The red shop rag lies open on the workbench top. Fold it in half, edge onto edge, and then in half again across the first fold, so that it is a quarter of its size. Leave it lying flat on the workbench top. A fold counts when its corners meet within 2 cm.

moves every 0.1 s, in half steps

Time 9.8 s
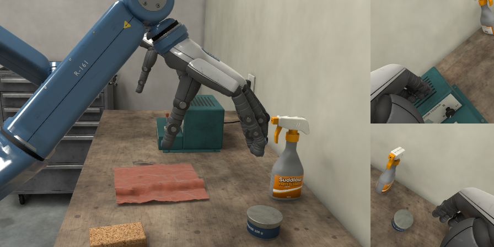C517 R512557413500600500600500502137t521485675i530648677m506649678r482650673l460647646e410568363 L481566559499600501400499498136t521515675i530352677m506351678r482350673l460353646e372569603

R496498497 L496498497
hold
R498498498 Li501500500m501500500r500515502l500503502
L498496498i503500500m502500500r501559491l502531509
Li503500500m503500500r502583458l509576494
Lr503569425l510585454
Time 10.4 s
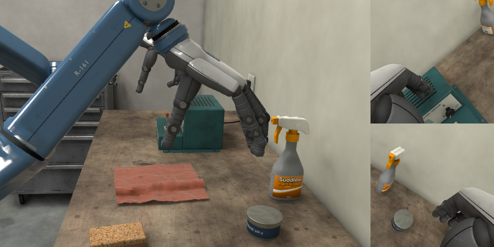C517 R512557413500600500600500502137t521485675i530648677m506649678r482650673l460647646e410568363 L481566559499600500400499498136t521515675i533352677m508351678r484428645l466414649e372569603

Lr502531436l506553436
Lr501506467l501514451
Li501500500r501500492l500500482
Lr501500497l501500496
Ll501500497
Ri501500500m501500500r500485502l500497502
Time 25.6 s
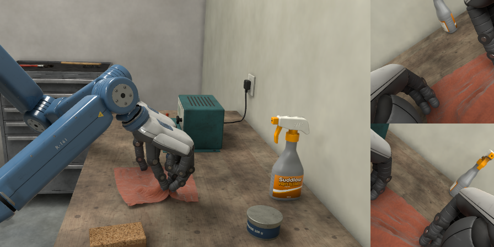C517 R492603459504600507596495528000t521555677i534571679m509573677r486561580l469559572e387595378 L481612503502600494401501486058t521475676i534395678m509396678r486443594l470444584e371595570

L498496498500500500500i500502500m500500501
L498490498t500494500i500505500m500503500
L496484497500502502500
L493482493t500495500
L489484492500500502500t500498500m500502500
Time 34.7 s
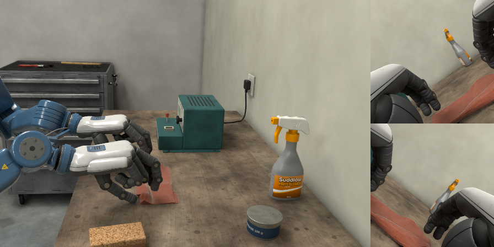C517 R474606454554582518579443524042t522538675i534600678m509601678r486558589l470555583e341610362 L464608500557582506419557490041t522461675i534400679m509398678r486442589l470444581e335604577

R498504498t500489501m500501500l500500502 Lt499513501l500500503
Rt499488502r500500503 Lt499514502r500500503
Rt499487502r500499502 L496504497500500500500t499514502r500501502l501500501
Rt499487502 Lt499515502
Rt499486502 Lt499515502
R490500497500500502500t499485502 L492500497500500502500t499516502
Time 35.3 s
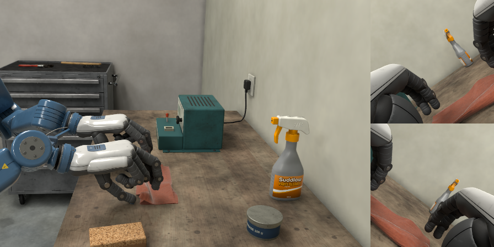C517 R474606454554582518579443524046t522536676i534603678m509602678r486557593l470555585e341610362 L464608500557582506419558490045t522464676i534398679m509398678r486443593l470444584e335604577

R461470488497500510500t499484502 L475474492499500510500t498517502
R438442481495500520500t499485501 L463450491495500518500t498516502e529496496
R448430482494500525500t500496500 L473446494494500525500t499507501e550494493
R473442488494500527500t501507499 L488460500494500527500t501493499e560492488
R491468495495498520500t501510499 L500480500497500520500t501489499
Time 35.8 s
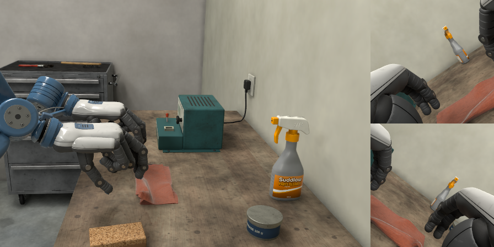C517 R464595451541590515587457525058t521523677i534603678m509602678r486557593l470555585e348607359 L458599499544590502411544487059t520479678i534398679m509398678r486443593l470444584e342603576

hold
R496496499 Lt500495500
hold
L496496499
hold
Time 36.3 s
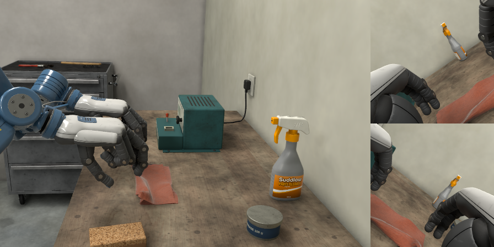C517 R463593451537592514588460526051t522530676i534603678m509602678r486557593l470555585e352607360 L458598499541591502409540487050t521469677i534398679m509398678r486443593l470444584e344603575

R498500498
R498500498
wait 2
L500498498t500501500i500499500m500499500
L502498498500500502500t500505500i500495500m500495500
L506498499499500508500t500508500i500492500m500492500
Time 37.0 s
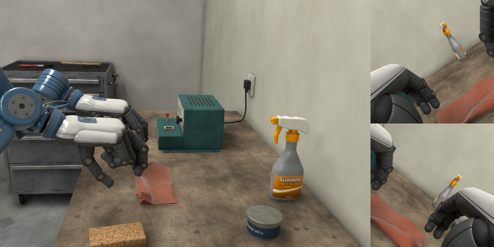C517 R463593451537592514588460526051t522530676i534603678m509602678r486557593l470555585e352607360 L459598499539592502409539487056t521472677i534395679m509395678r486443593l470444584e345603575

L510500501498500512500t500510500i500490500m500490500
L514500502498500514500t500511500i500489500m500490500
L516500500498502514500t500511500i500489500m500489500
L516500500498502516500t500511500i500489500m500489500
L518502503500500516500t500511500i500489500m500489500
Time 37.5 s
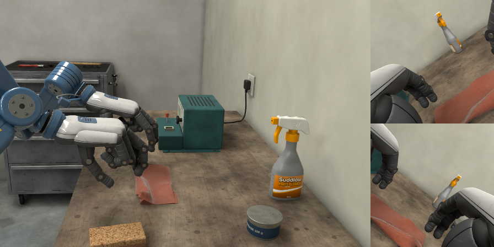C517 R463593451537592514588460526051t522530676i534603678m509602678r486557593l470555585e352607360 L462599500527596500404527487090t521489677i534378679m509377678r486443593l470444584e352602573

L518502503498500516500t500511500i500489500m500490500
L518504503498500516500t500510500i500491500m500491500
L518506501498502516500
L520506501500502516500
L520508503500500516500
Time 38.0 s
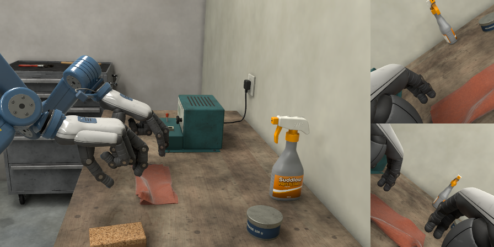C517 R463593451537592514588460526051t522530676i534603678m509602678r486557593l470555585e352607360 L467602501512599498401512488112t521501677i534367679m509367678r486443593l470444584e361600569

L520508503498500514500
L520512503498500514500
L518510501498500512500
L514508500499500510500e525488495
L510506501499500508500
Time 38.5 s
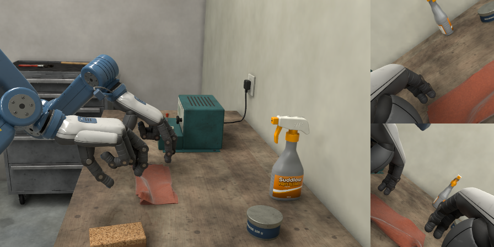C517 R463593451537592514588460526051t522530676i534603678m509602678r486557593l470555585e352607360 L471605502500600497401500488112t521501677i534367679m509367678r486443593l470444584e368598567

L508504501
L504502501500500502500
L500500498
hold
L498498498500500500500
hold
L498500498
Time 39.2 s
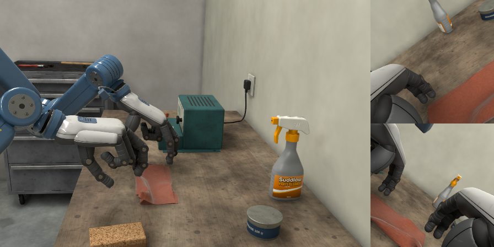C517 R463593451537592514588460526051t522530676i534603678m509602678r486557593l470555585e352607360 L473605502498600496401498488112t521501677i534367679m509367678r486443593l470444584e370597567

L496512497500500502500
L496522499
L496522499500500502500
L496516499
L498508498
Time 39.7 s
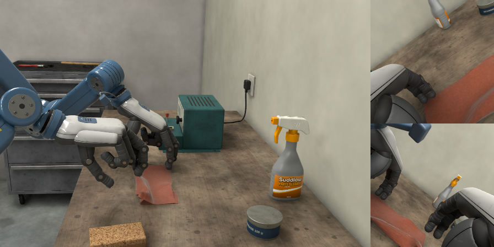C517 R463593451537592514588460526051t522530676i534603678m509602678r486557593l470555585e352607360 L472610503497600496401496488112t521501677i534367679m509367678r486443593l470444584e368598567

L498504498
hold
L498500498
L498500498
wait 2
L498500498500500502500t501499499i500501499m500503500
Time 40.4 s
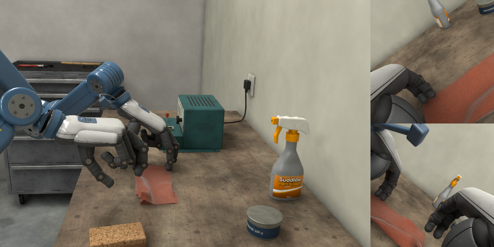C517 R463593451537592514588460526051t522530676i534603678m509602678r486557593l470555585e352607360 L472611502497600496401497488112t521501677i534367679m509367678r486443593l470444584e367598567

L502500498t501495499i500504499m500507500
L504498499499500504500t500492500i500507500m500510500
L504498499t500494500i500505500m500505500
L504498499499500504500t500494500i500505500m500505500
L506498499t500496500i500504500m500504500
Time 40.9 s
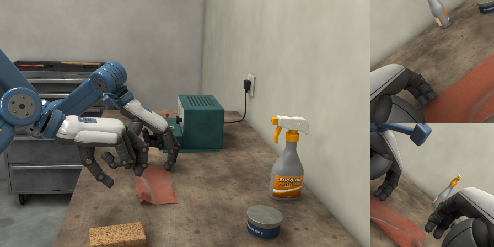C517 R463593451537592514588460526051t522530676i534603678m509602678r486557593l470555585e352607360 L473611503495600496401494488096t521492677i534374678m509376678r486443593l470444584e369598566

L506498499t499500500i500501500m500500501
L504498499500500502500t500495500i500503500m500502500r500500499
L504498499499500504500t501489500i499505500m500505500r500500496l500500497
L502500498t501483500i499508500m500508499l501500496
L500500498i500508500m500508500r500500496l501499496
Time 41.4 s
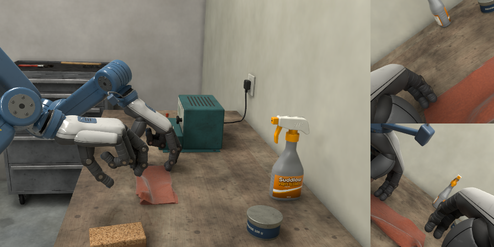C517 R463593451537592514588460526051t522530676i534603678m509602678r486557593l470555585e352607360 L475611503493600495401492488077t522480677i533381678m509383677r486443590l470444582e371597565

Li500506500m500506500r500500496l501499496
Li500506500m500505500r500500496
Lt499500500m500504500r500499496l500499497
Li500504500l500499497
Lm500502500r499498499l500500499
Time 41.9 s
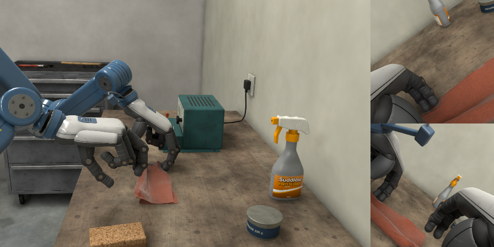C517 R463593451537592514588460526051t522530676i534603678m509602678r486557593l470555585e352607360 L475611503493600495401492488063t522474677i533389678m509391677r486442585l470442576e371597565

Lr499499501l500501502
Li500502500r499500503l500501503
Lm500501501r500500504l501501503
Lt500502500i501500500m500499501r500500503l501500502
Lt500509500i500493500m500492500r500500503l501500502
